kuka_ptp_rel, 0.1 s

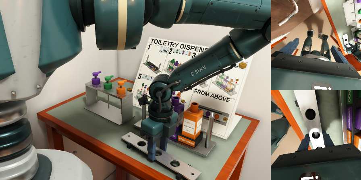R joints 27 86 -89 132 -143 51 27, 177 -334 785, 1 1 -100, 62 -78 0, 44. L joints 167 9 -138 129 -20 50 -126, 279 74 1137, 0 0 -100, 0 -100 0, 110. Torso joints 452. Base. Camera -393 -184 1257, 90 -13 -42, -13 -99 1

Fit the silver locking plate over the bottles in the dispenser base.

R: PTP_REL {A1 0.49, A2 1.28, A3 0.55, A4 1.34, A5 1.12, A6 0.44, A7 -0.67}
R: GRIP(37.6)
L: PTP_REL {A1 0.01, A2 0.02, A3 -0.02, A4 0.05, A5 -0.02, A6 -0.05, A7 0.00}
